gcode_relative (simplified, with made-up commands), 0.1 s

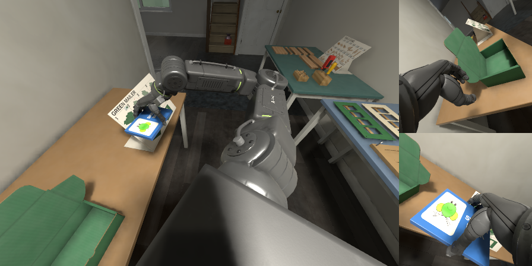R 440 -266 327, 1 15 -99, 96 26 5, 81, tips 14 -20 98, 18 94 101, 4 93 103, -10 93 101, -24 87 86. L 416 394 204, 17 -20 -97, -62 74 -26, 36, tips 13 -15 104, 18 -63 105, 4 -63 105, -11 -64 102, -23 -66 92. Base. Head -57 49. Camera 95 -63 661, 36 -56 -75, -84 -54 0

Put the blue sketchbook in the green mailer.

T1 G91 G1 X-0.1 Y-0.7 Z-0.1
T2 G91 G1 X0.2 Y-0.7 Z0.2 A0.0 B0.0 C0.0 S35.7
